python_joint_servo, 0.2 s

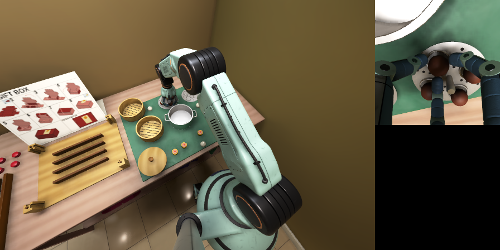R joints -21 55 70 -2 51 -37, 586 225 40, 0 0 -100, 51 86 0, 35, tips 0 -24 147, 23 13 147, -22 13 146. Torso joints 321. Base. Camera 33 200 704, 48 -8 -87, -16 -99 0
arm.servo_j([-0.363, 0.968, 1.214, -0.034, 0.899, -0.652])
arm.gripper.move(0.035)
arm.move_thumb(0.000, -0.024, 0.147)
arm.move_index(0.023, 0.013, 0.147)
arm.move_middle(-0.022, 0.013, 0.146)
torso.move(0.321)
base.move(0.000, 0.000, 0.000)

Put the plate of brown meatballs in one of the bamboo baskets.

arm.servo_j([-0.363, 0.942, 1.205, -0.032, 0.934, -0.590])
arm.gripper.move(0.038)
arm.move_thumb(0.000, -0.027, 0.147)
arm.move_middle(-0.023, 0.013, 0.146)
